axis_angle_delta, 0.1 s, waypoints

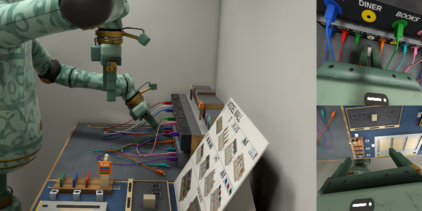R 325 -177 299, 0 0 -100, 0 -100 0, 110. L 548 306 59, 64 -10 -76, -16 -99 -1, 11. Base. Camera 222 -1349 539, 19 96 -23, 98 -18 3

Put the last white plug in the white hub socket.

right position: 0.0 0.0 0.0
left gripper: 0.0
base: 0.0 0.0 0.0
